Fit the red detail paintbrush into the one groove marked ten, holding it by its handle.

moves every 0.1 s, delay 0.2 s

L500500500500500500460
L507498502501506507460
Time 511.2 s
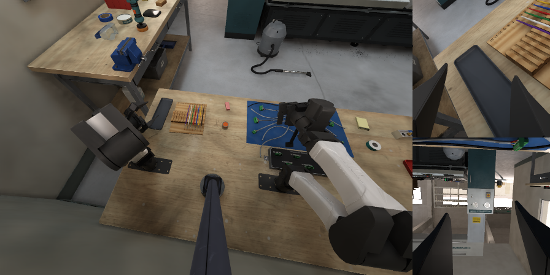C561 R596622350511540591404528499075 L436624358546539580555558440075

L517494506503514519460
L525492509505522529468
L528492510505524533500
L531496510504526533500
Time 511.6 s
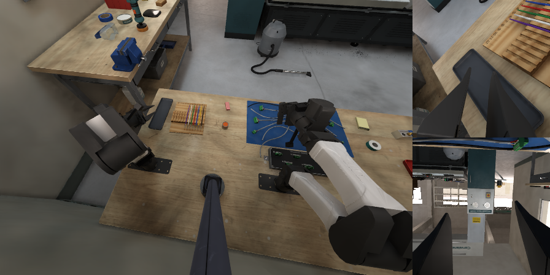C561 R596622350511540591404528499075 L441623359549544575538567436013

L532499509503526533500
L532502509503526533500
L533503508503527533500
L533504508504527533500
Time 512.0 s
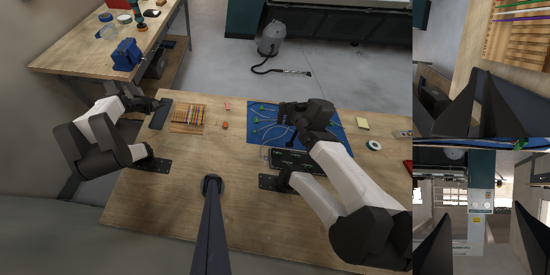C561 R596622350511540591404528499075 L453622363549562562484576437010

L533505507504528534500
L533506506504527534500
L532508506503527534500
L532510506503528534500
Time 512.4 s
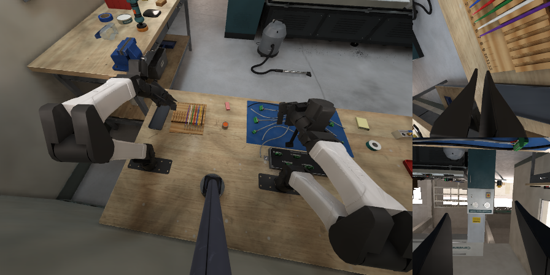C561 R596622350511540591404528499075 L466623367538577551433561457010

L530513507503528534500
L527515506503527533500
L522517505503525531500
L515519504501519524500
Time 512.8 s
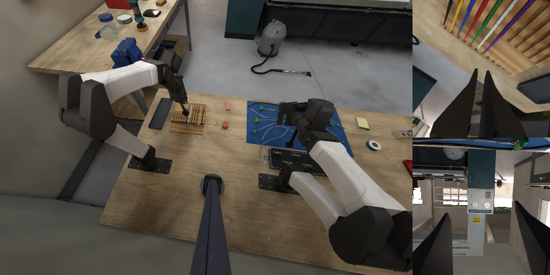C561 R596622350511540591404528499075 L479627371518586547404526488010

L508521503500512515500
L502517499
L500509500
hold
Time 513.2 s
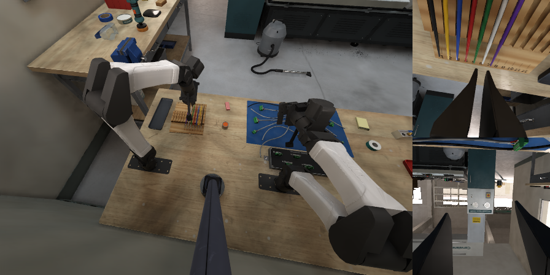C561 R596622350511540591404528499075 L485634373505588547400501509010

hold
L505510499499500501500
L510515500498500499500
L512517501498499498500
L510516502499499498500
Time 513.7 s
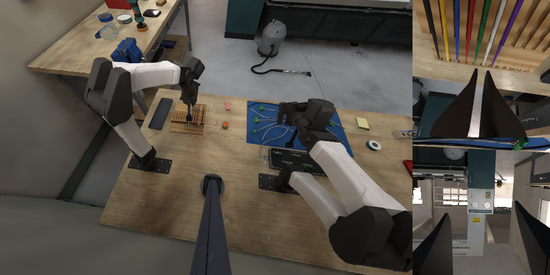C561 R596622350511540591404528499075 L485635373505588548400501510010

L508515501
L506515501499500499500
L503514500
L502512500
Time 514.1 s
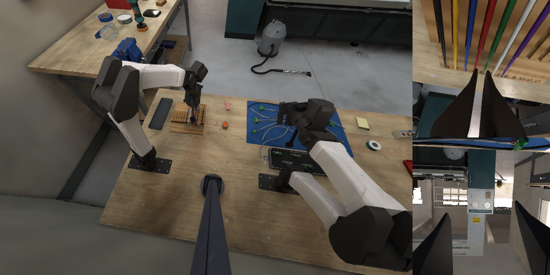C561 R596622350511540591404528499075 L489639374507588547400504509010

hold
hold
hold
L500506498
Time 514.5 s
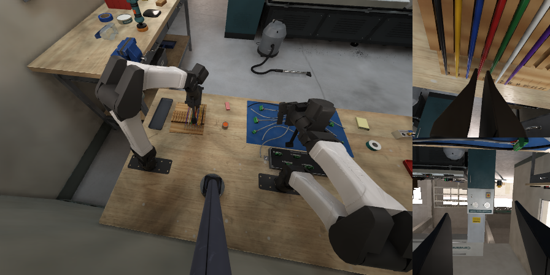C561 R596622350511540591404528499075 L490642375508588547400504509010

L500508498
L501509499
L501510499
L502510499
L500510499
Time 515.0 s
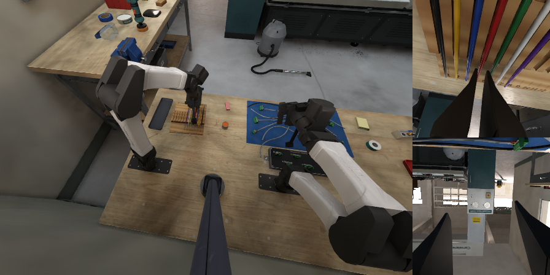C561 R596622350511540591404528499075 L490643375508588547400504509010

L500510500
L501510499
hold
hold
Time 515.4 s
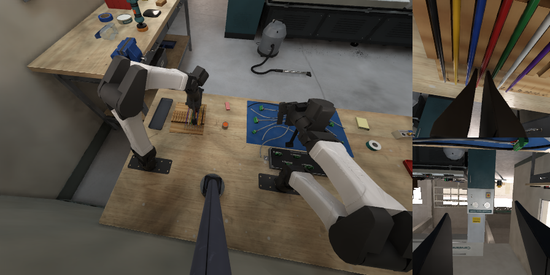C561 R596622350511540591404528499075 L490645376508588547400504508010

hold
L500503499499500500490
L500501500500500500500
hold
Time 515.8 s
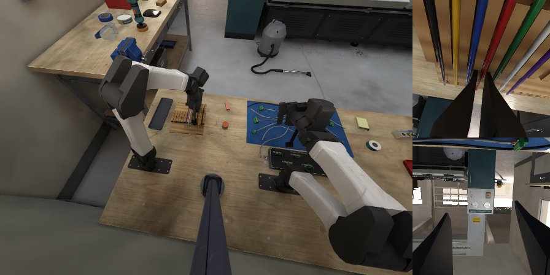C561 R596622350511540591404528499075 L490646376508588547400504509010

L500501500
hold
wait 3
L500494501
L500486501501500500500
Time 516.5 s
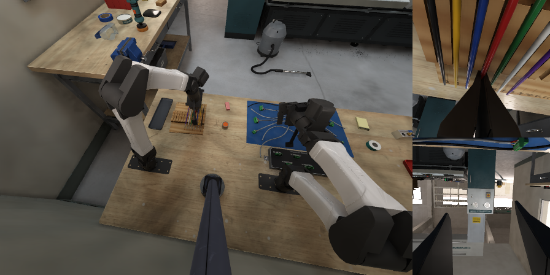C561 R596622350511540591404528499075 L490646376508588547400504509002

L495473502501501499500
L485465504
L471471505
L459485505
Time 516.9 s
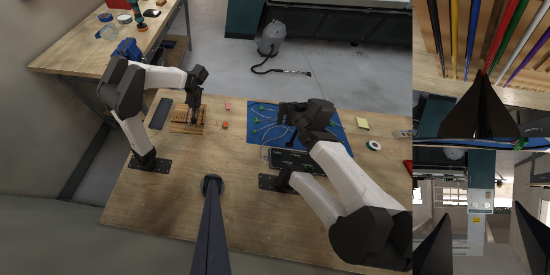C561 R596622350511540591404528499075 L489641376507588546400504509002

L456500503
L464511501500500500500
L477518499499500500500
L488519499498500500500
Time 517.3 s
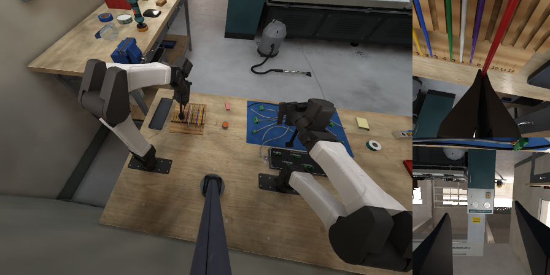C561 R596622350511540591404528499075 L474637378508588548400504509002

L495513500
hold
hold
hold
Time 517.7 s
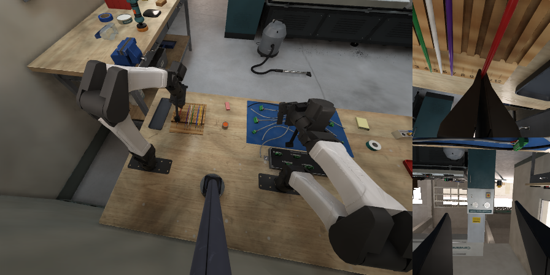C561 R596622350511540591404528499075 L470642378508588547400504509002

L496506499500499501500
L494507500502499501500
L494511500
L496512500501499501500
L498510501
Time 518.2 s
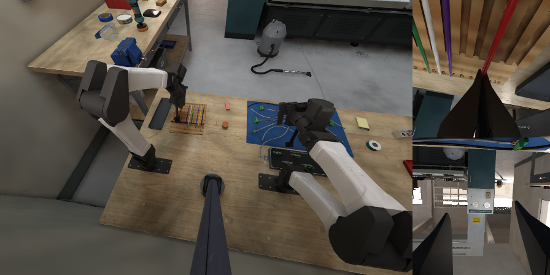C561 R596622350511540591404528499075 L469643378507587548400504508002

L498508501500500501500
L498507499
hold
hold
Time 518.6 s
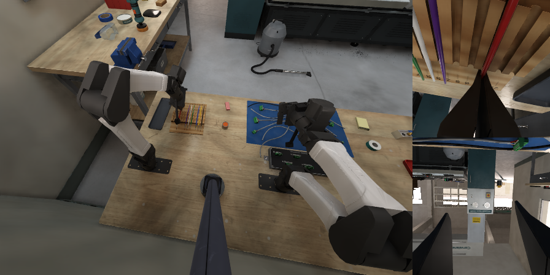C561 R596622350511540591404528499075 L468646379507587549400503508002

hold
L499503499499500501538
L500501500500500500500
L499500500
L500500500
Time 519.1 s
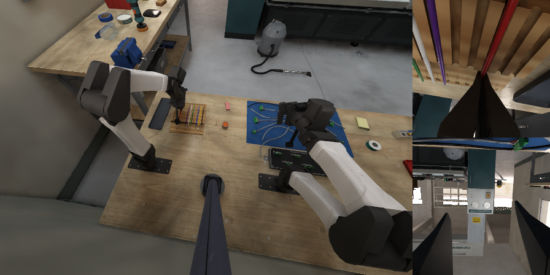C561 R596622350511540591404528499075 L469646378507587549400503508008

hold
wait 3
L500486497501500500500
L500472493
L499460487
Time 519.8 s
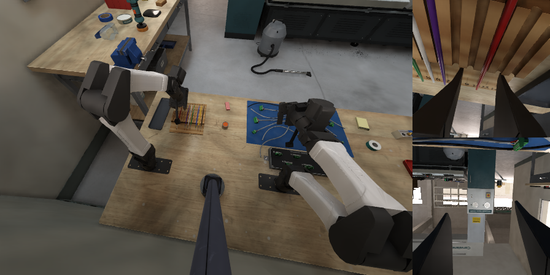C561 R596622350511540591404528499075 L469646378507587549400503508040

L500456482
L499460479
L498468479
L499480486
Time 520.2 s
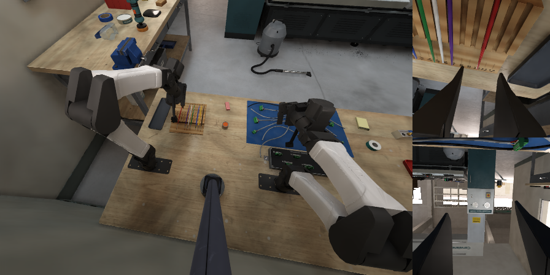C561 R596622350511540591404528499075 L468633372507587549400503508040

hold
L501494500
hold
hold
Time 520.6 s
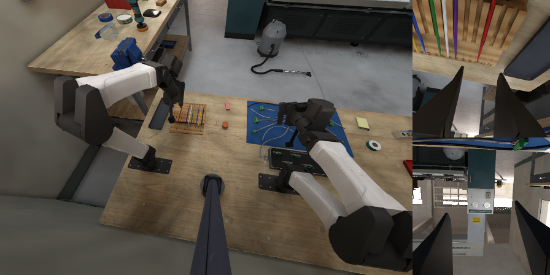C561 R596622350511540591404528499075 L467628367507587549400503508040

L500495501
hold
hold
hold
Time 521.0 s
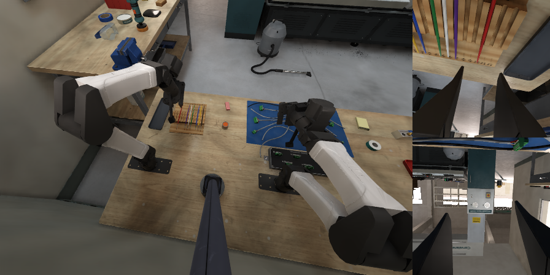C561 R596622350511540591404528499075 L467627367507587549400503508040

hold
hold
hold
hold
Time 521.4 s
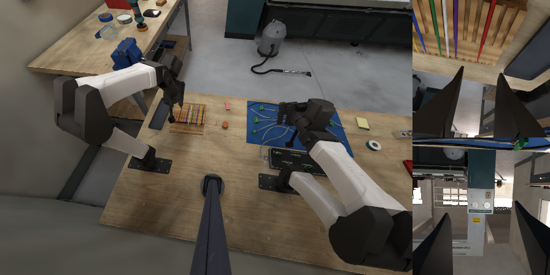C561 R596622350511540591404528499075 L467627367507587549400503508040

done
